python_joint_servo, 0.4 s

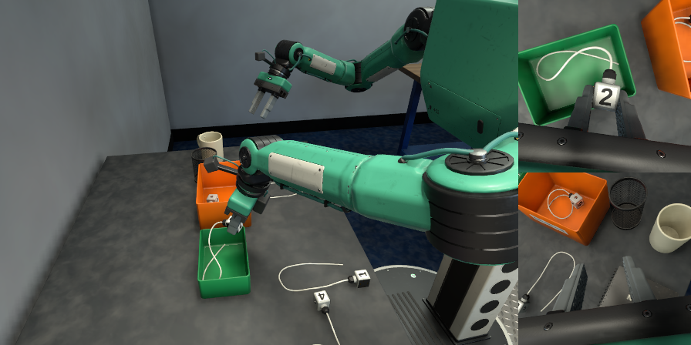R joints 1 55 6 124 -115 74 -4, 528 -376 202, 56 33 -76, 50 -86 0, 44. L joints 85 24 -103 89 -106 58 39, 664 30 114, 27 -20 -94, -53 -85 3, 26. Torso joints 687. Camera 722 623 636, -16 -82 -54, -98 20 -2
right.servo_j([0.020, 0.953, 0.112, 2.163, -2.000, 1.294, -0.068])
right.gripper.move(0.044)
left.servo_j([1.481, 0.411, -1.797, 1.550, -1.853, 1.011, 0.683])
left.gripper.move(0.026)
torso.move(0.687)

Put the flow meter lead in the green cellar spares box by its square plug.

right.servo_j([0.020, 0.954, 0.112, 2.164, -1.999, 1.294, -0.068])
left.servo_j([1.390, 0.348, -1.772, 1.374, -1.768, 1.005, 0.714])
left.gripper.move(0.000)
